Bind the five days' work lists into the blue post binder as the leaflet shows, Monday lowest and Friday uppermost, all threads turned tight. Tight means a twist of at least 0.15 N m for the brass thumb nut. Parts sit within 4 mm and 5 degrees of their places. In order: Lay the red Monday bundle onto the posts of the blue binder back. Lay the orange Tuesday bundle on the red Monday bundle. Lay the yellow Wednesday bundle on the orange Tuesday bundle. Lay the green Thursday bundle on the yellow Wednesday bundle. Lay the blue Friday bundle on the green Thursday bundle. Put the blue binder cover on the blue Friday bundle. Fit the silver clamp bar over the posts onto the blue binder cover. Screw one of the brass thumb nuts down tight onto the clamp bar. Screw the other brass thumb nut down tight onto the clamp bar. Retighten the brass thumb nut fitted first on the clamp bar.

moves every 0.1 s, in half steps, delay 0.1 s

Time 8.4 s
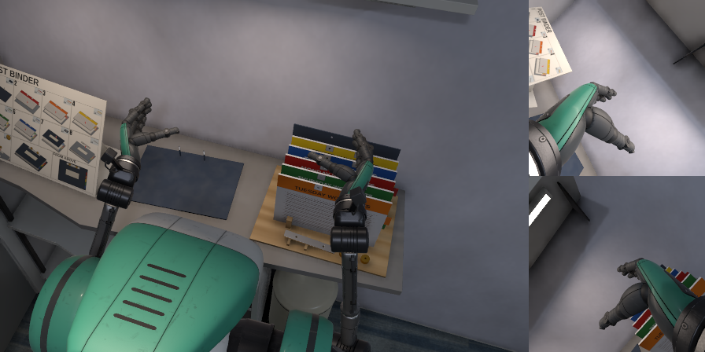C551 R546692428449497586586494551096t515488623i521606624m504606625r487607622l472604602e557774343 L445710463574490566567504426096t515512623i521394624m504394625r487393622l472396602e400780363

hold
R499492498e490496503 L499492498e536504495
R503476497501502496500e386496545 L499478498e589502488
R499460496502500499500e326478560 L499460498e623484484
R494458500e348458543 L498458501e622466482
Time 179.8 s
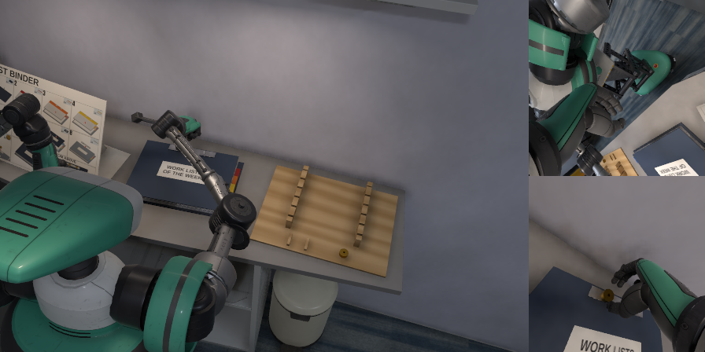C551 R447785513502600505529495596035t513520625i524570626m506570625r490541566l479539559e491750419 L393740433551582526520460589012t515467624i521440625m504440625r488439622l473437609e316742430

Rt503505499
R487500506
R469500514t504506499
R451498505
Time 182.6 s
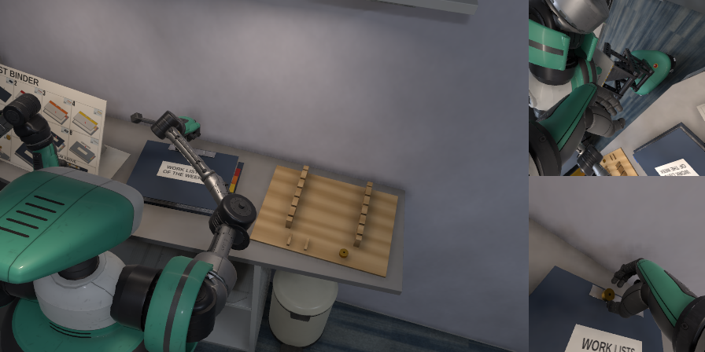C551 R445785514502600505529495596038t510516625i524569625m506570625r490541566l479539559e488750420 L393740433551582526520460589012t515467624i521440625m504440625r488439622l473437609e316741430

R451500478t506508499
R470500463t506510499
R500500466t501502500
R523498478
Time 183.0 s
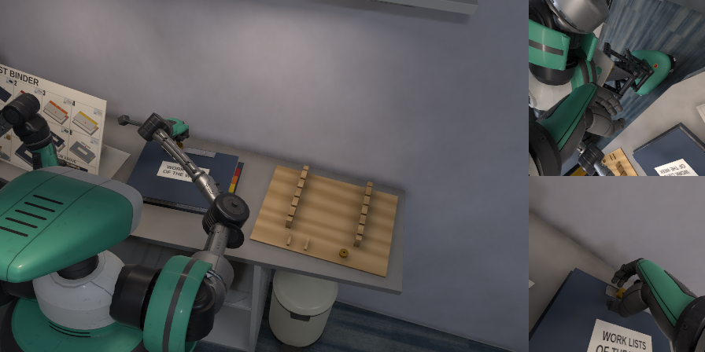C551 R438785510502600506529494596031t516525624i524570625m506571625r490541566l479539559e486751420 L393740434551582526520460589012t515467624i521440625m504440625r488439622l473437609e316741430

R533500485e535502491
R536502489m499494499
R537500491m499492498
R532500509m500494499
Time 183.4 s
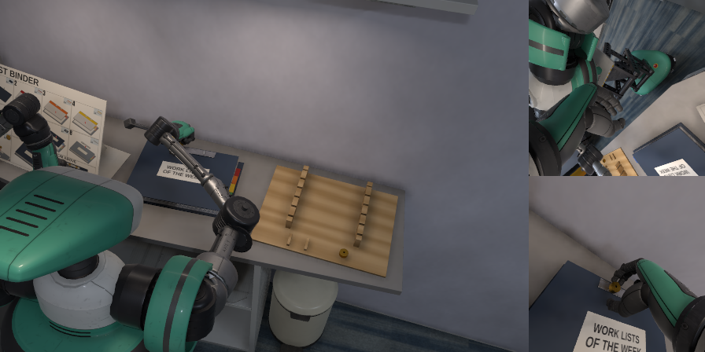C551 R444785507502600506528494596034t515524624i525575626m506571625r490541566l479539559e494752418 L393740434551582526520460589012t515467624i521440625m504440625r488439622l473437609e316742430

R518500536i498494500m500498500
R492498549i499497500m500501500
R466498538i500499500m500502500
R452498509i500501500
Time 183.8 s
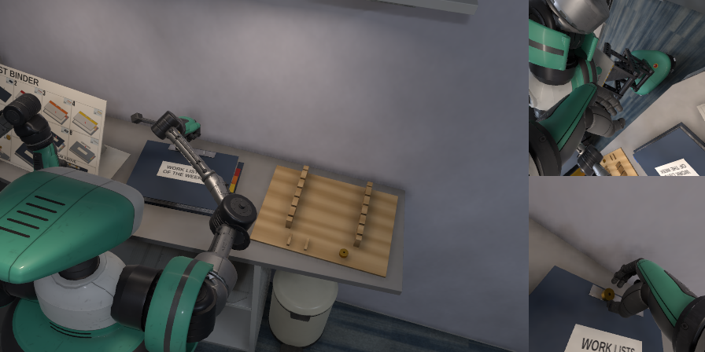C551 R445785514502600505529495596037t508518624i523569625m506570625r490541566l479539559e488750420 L393740433551582526520460589012t515467624i521440625m504440625r488439622l473437609e316742430

R447500479t508506500
R466500465t510509500
R498500467t502502500
R524498478
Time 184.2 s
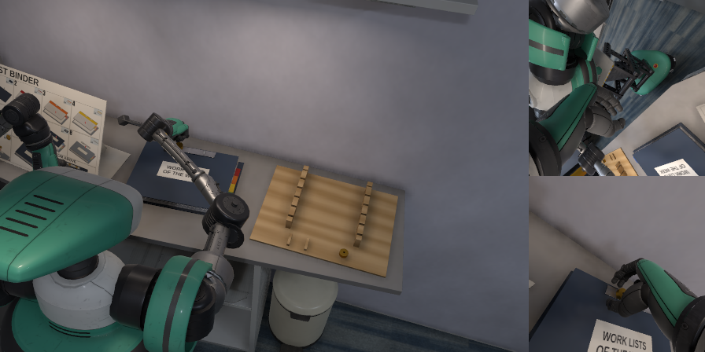C551 R438785509502600506529494596032t516524624i523570626m506572625r490541566l479539559e488752419 L393740434551582526520460589012t515467624i521440625m504440625r488439622l473437609e316742430

R533500485t499499500e535500491
R539502490t499499500m499495499
R535498491m499493499
R528498508i500497499m500494499
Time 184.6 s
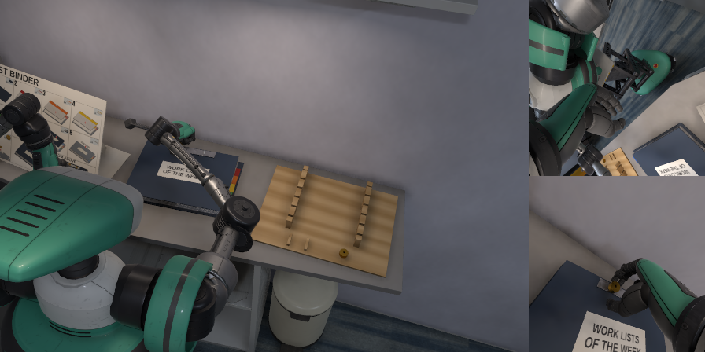C551 R445785507502600506529494596034t515523624i524575626m506571625r490541566l479539559e494752418 L393740434551582526520460589012t515467624i521440625m504440625r488439622l473437609e316742430

R516498537i499494499m500499500
R492498549m500501500
R466498538i500499500
R452500509i500501500
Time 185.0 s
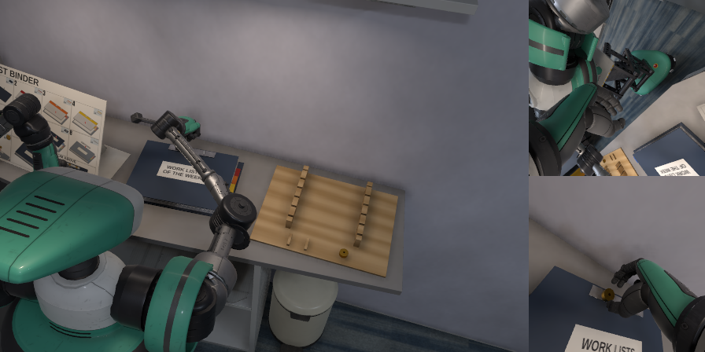C551 R445785514502600504529495596037t509517625i523569625m506570625r490541566l479539559e488750420 L393740433551582526520460589012t515467624i521440625m504440625r488439622l473437609e316742430

R449500478t507507500
R468500464t507509499
R498500467t502502500
R525500480t499500500
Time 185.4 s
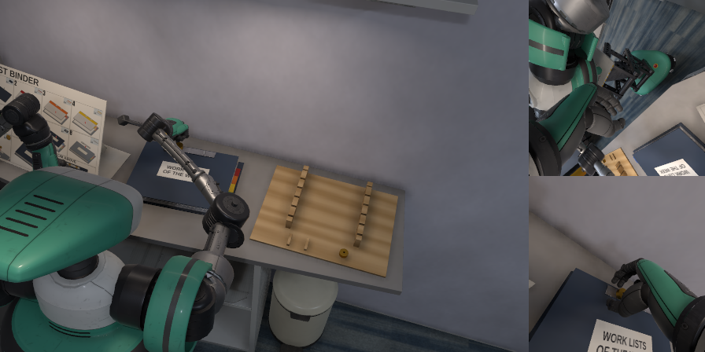C551 R438785509502600506529494596031t516524624i523570625m506572626r490541566l479539559e488752419 L393740434551582526520460589012t515467624i521440625m504440625r488439622l473437609e316742430

R535500485t499499500
R538500488
R535498491m500494499e532498490
R528498508m500495499
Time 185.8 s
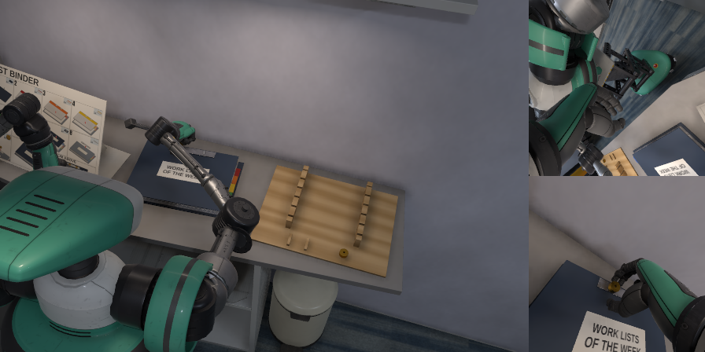C551 R444785507501600506528494596034t515524624i525575626m506571625r490541566l479539559e494753418 L393740434551582526520460589012t515467624i521440625m504440625r488439622l473437609e316742430

R516500537i499494499m500499499
R502500546m500501500
R499498530i500499500
Ri500501501
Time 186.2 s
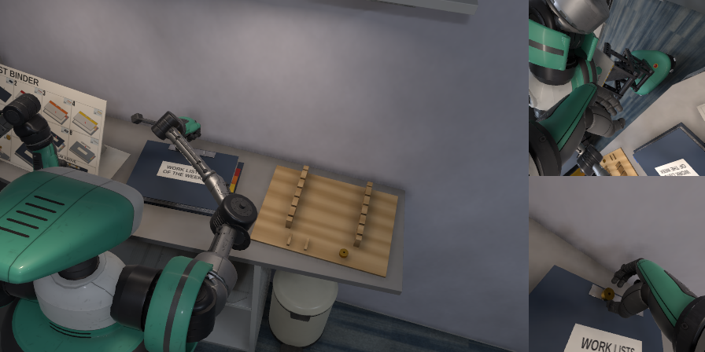C551 R446785513502600505529495596036t513518625i524569625m506570625r490541566l479539559e490750419 L393740433551582526520460589012t515467624i521440625m504440625r488439622l473437609e316742430

hold
Rt503507500
R498500501500492500500t502504500i500498500m500498500
R487500493500454500500t502512498i500494499m500496499r500500499
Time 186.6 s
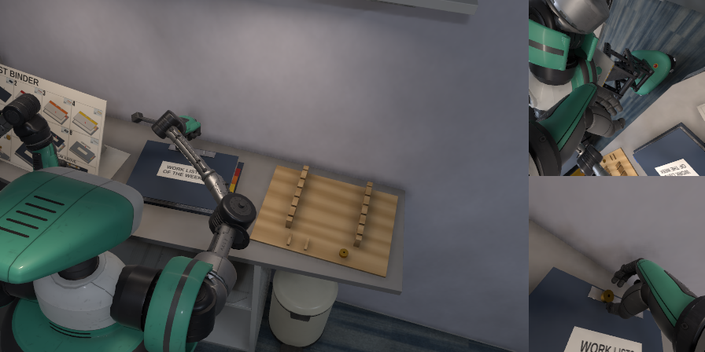C551 R446785513502600505527495596037t513518625i524570626m506570625r490541566l479539559e491750419 L393740433551582526520460589012t515467624i521440625m504440625r488439622l473437609e316742430

R477502486500414500500t503522495i499490497m500492497r500500497l500500498
R482500489500392500500t504529492i498487496m499489496
R490498495501390502500t502500501i500504501m500503502r500500501l500500501e532490490
R496496501501392504500t503497501i501507502m500506503e513472502
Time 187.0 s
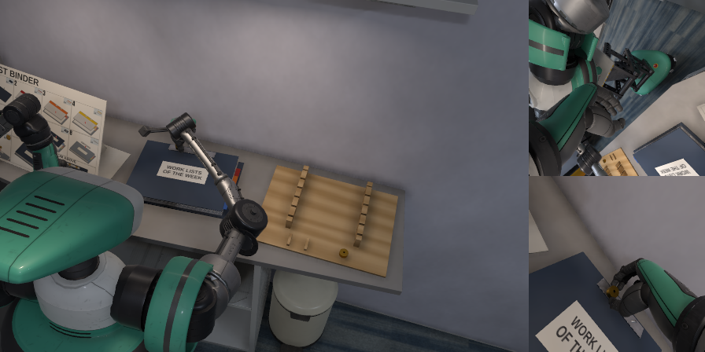C551 R444785511499600504464496593019t514528623i523563624m506561623r490540564l479539558e499751416 L394740433551582526520460589012t515467624i521440625m504440625r488439622l473437609e316742430

R499496503501396502500t503496501i501507501e486462515
R499496503501416502500i501502500
R498496501501454502500t500499500m500501500
Rt499500500i500499500
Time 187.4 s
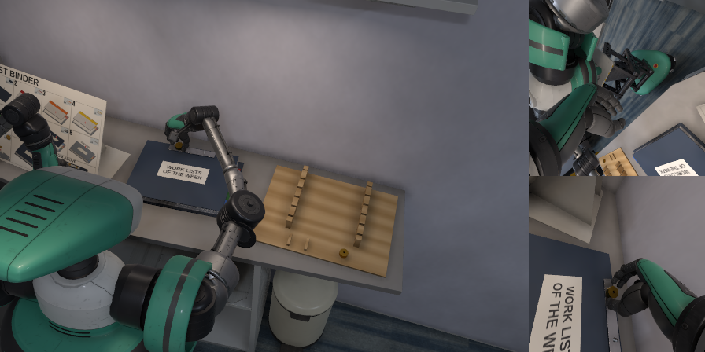C551 R443785511497600503421495561029t516525624i524569625m506568625r490541566l479539560e495746419 L393740434551582526520460589012t515467624i521440625m504440625r488439622l473437609e316741430

R502498499501498502500t499501500
hold
hold
Rt500502500i500498500m500498500
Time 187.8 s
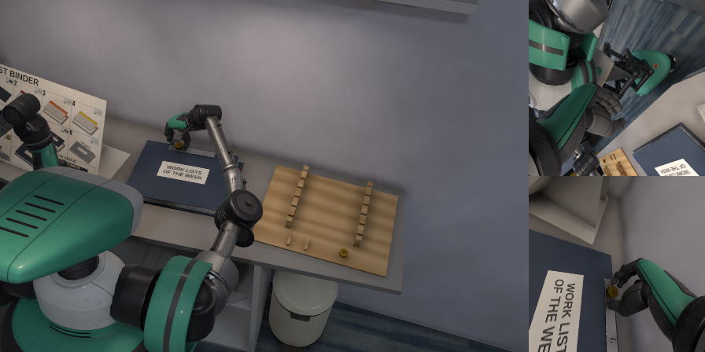C551 R443785511496600504420494559028t515525624i524568625m506568625r490541566l479539560e494746419 L393740433551582526520460589012t515467624i521440625m504440625r488439622l473437609e316741430

Rt500505500i500495500m500495500
hold
Rt499500500i500495500m500495500
Rt500499500i500495500m500495500
Ri500495500m500495500
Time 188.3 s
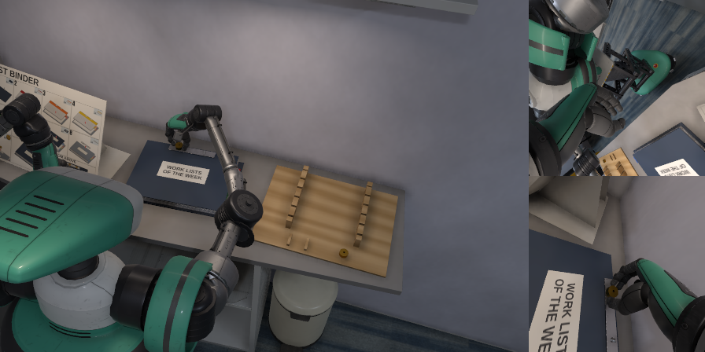C551 R443785511496600504420494559021t515527625i524563625m506563625r490541566l479539560e494746419 L393740433551582526520460589012t515467624i521440625m504440625r488439622l473437609e316741430

Ri499500500m500495500
Ri500501500m500495500
Rm500495500
Rt500507499i500497499m500498499
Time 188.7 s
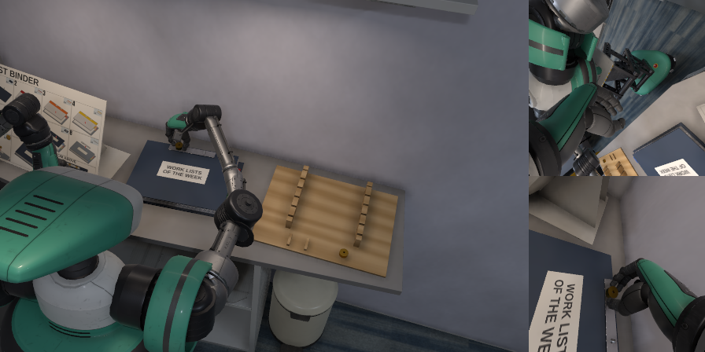C551 R443785511496600504420494559019t515526625i524562626m506557626r490541566l479539560e494746419 L393740433551582526520460589012t515467624i521440625m504440625r488439622l473437609e316741430

Rt501516496i499492498m500494496r500500497l500500498
Rt502523493i498489496m499491494l501500497
Rt502525492i498488496m499489494r500500497
Rt502525491r500500497l501501497
Ri498488496r500500497
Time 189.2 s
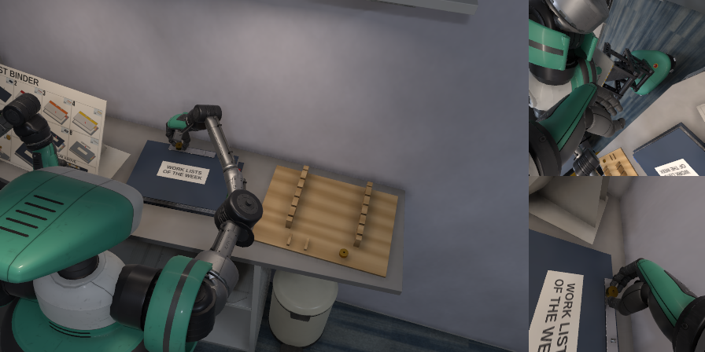C551 R443785511496600504420494559014t515529624i524560625m506556625r490541563l479539557e494746419 L393740433551582526520460589012t515467624i521440625m504440625r488439622l473437609e316741430

Rr500500497l500500498
Rr500500497l500500498
hold
Ri498487495r500501497l500501498
Rt502520494i498489496m500491496
